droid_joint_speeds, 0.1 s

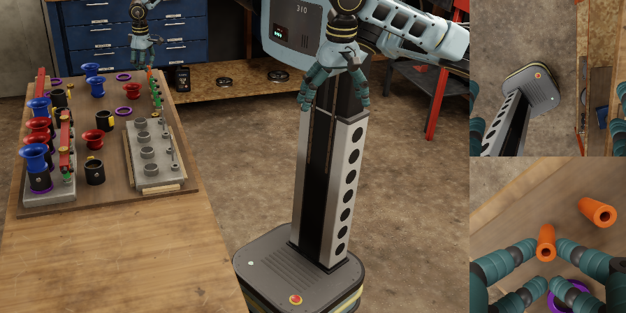R joints 35 109 -82 82 -62 50 114, 219 -667 912, 0 0 -100, 87 50 0, 11, tips 19 -14 129, 19 13 129, -19 9 127, -19 -8 128. L joints 129 82 -99 118 -71 113 9, 356 351 1210, 0 0 -100, 87 -50 0, 112, tips 19 66 131, 19 -66 131, -19 -66 131, -19 66 131. Torso joints 776. Base. Camera 1156 972 1702, -55 -64 -54, -76 65 1

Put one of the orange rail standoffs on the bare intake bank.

[-0.01, -0.04, 0.00, -0.03, -0.01, -0.01, 0.01, 0.89, 0.000, -0.012, -0.006, 0.000, -0.014, -0.013, 0.000, -0.023, -0.017, 0.000, 0.023, -0.017, 0.00, -0.01, 0.00, -0.01, 0.00, 0.00, 0.00, 0.00, 0.000, 0.000, 0.000, 0.000, 0.000, 0.000, 0.000, 0.000, 0.000, 0.000, 0.000, 0.000, 0.000, 0.000, 0.000, 0.00]
